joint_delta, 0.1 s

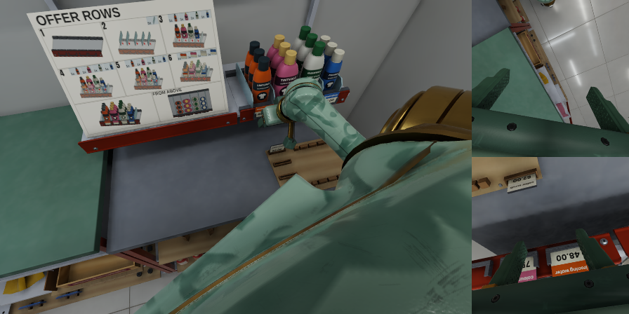R joints -15 32 16 129 54 -104 65, 358 -433 969, 47 -22 -85, 44 90 1, 70. L joints 168 67 -131 109 -113 142 -173, 325 379 1350, 1 1 -100, -43 90 0, 110. Torso joints 432. Base. Head -41 56. Camera 91 -46 1456, 42 -36 -83, -66 -75 0

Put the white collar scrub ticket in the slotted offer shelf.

R424472504455404659414499 B500500500
